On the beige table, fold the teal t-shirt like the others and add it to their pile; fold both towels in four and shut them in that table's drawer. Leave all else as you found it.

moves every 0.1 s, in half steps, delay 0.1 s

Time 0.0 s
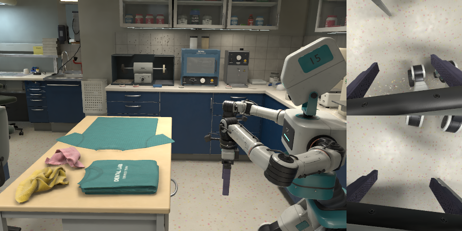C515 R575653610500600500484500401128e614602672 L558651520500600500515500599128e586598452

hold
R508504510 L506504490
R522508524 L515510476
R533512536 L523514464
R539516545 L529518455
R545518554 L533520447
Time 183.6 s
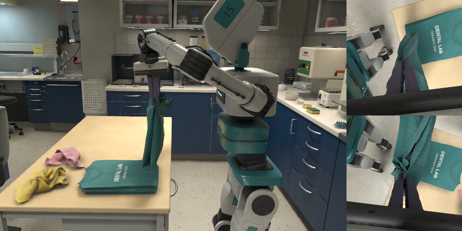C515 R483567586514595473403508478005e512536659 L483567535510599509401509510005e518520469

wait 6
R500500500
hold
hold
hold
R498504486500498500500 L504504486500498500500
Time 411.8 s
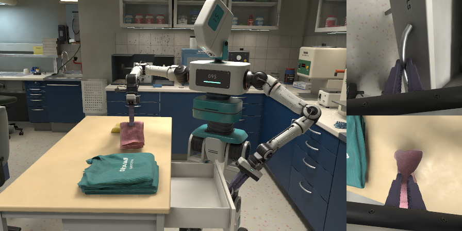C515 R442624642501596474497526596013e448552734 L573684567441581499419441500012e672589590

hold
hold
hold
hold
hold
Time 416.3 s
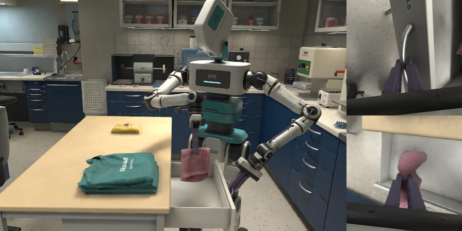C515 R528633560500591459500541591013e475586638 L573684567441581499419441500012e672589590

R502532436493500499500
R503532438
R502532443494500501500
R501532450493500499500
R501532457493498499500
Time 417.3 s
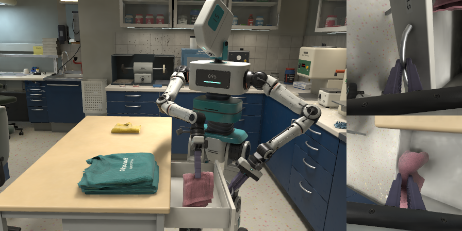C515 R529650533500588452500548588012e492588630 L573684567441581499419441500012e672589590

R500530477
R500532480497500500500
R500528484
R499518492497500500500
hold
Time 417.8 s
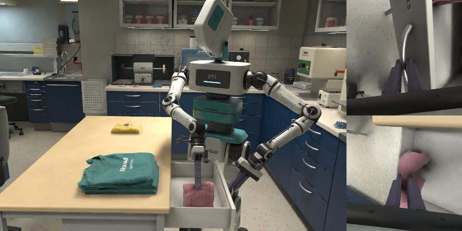C515 R529659526500587450501550587012e500589628 L573684567441581499419441500012e672589590

R500500500499500502500
hold
hold
hold
hold
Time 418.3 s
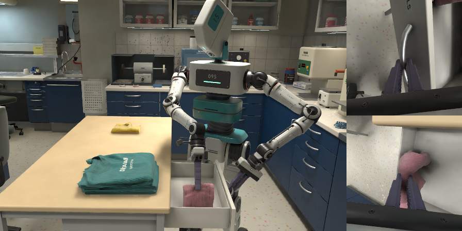C515 R529660526500586450500550586012e500589628 L573684567441581499419441500012e672589590

hold
hold
hold
hold
hold
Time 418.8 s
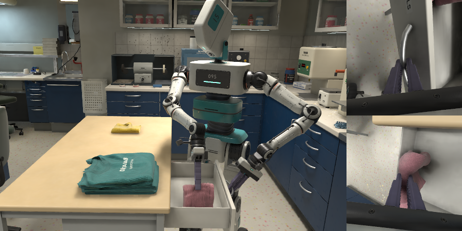C515 R529660526500586450500550586012e500589628 L573684567441581499419441500012e672589590

hold
hold
R500500516
R499502530
R500506536
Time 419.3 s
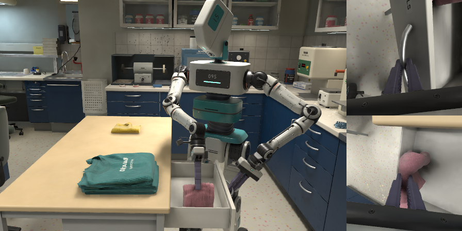C515 R529659527500586450500550586012e499590629 L573684567441581499419441500012e672589590

R501506534
R501508534499500502500
R500510533497500500500
R500512533497500500500e472512519
R501514531497500500500
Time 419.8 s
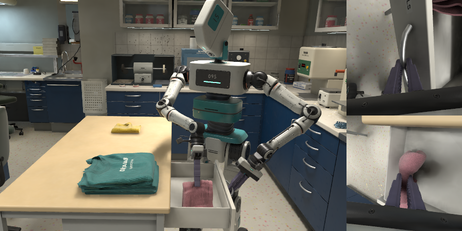C515 R529661537499586448500552586012e490595635 L573684567441581499419441500012e672589590

R502518532496500499500
R501520531496500499500
R499522530494500501500
R501522528
R501522528496498499500
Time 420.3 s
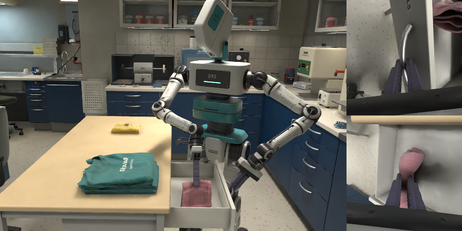C515 R529666546499583445500555583012e484600641 L573684567441581499419441500012e672589590

R499524527494500501500
R502526527494500501500
R501526524494500501500
R500528523493500499500
R501526521493500499500e491512521
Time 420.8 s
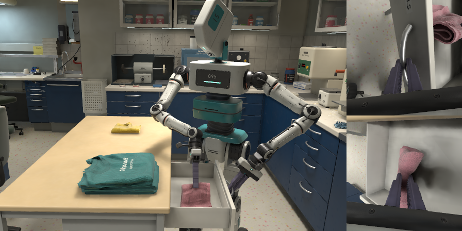C515 R530673553499581441500559581012e481605648 L573684567441581499419441500012e672589590

R500516513
hold
hold
hold
R501512508e493488492
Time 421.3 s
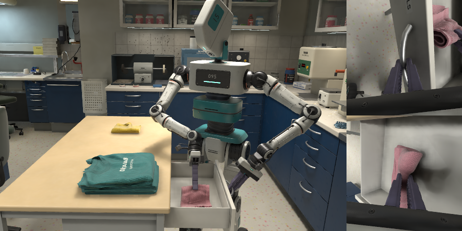C515 R529677556500579439500561579012e480607651 L573684567441581499419441500012e672589590

R502526517e485476483
R500532520e486470479
R501530518e491468475
R502524514e495468473
R500522510e500472474
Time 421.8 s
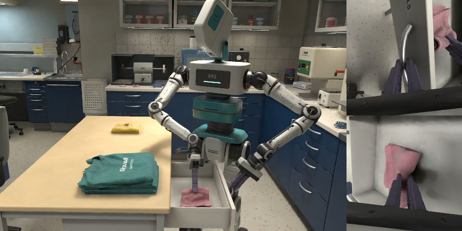C515 R530684561499579438500562579012e477601647 L573684567441581499419441500012e672589590

R499520507e504482482
R499518507e505492491
R501510506
hold
hold
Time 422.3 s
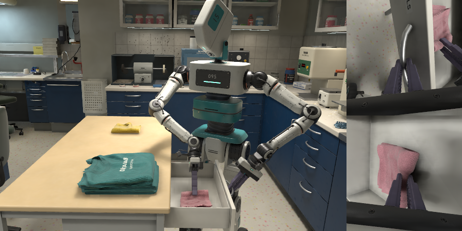C515 R530688562500579439500561579012e478597643 L573684567441581499419441500012e672589590

hold
hold
hold
R500502500
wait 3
R502500501500498500510
R500498503502498501523
R500498503503498500500e495504506
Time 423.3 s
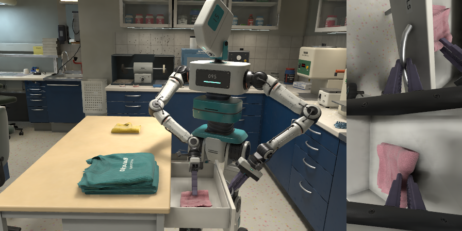C515 R530688563500579439500561579012e478597643 L573684567441581499419441500012e672589590

R502496501503496500528e494508511
Re495506509
R500496503503498500533
R500496503506498499500e496502505
R500494503506498499525e497504508
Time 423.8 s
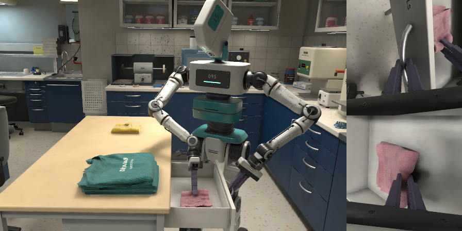C515 R530687563501581441498559580022e477598645 L573684567441581499419441500012e672589590

R500494510507496501500
R500486516510496500500
R500480520512496501500
R501474524512494501500
R502470527512494501500
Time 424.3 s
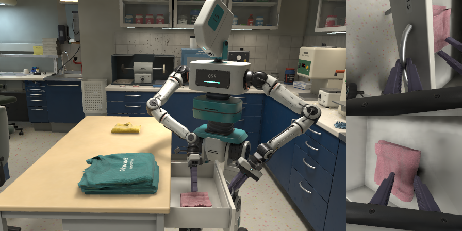C515 R530684566503585447495553585047e474595645 L573684567441581499419441500012e672589590

R499468527513496500500
R497464526513496500500
R499460524512496501500e482464491
R497454523510496503500e482460491
R496448525510496503500e481460495
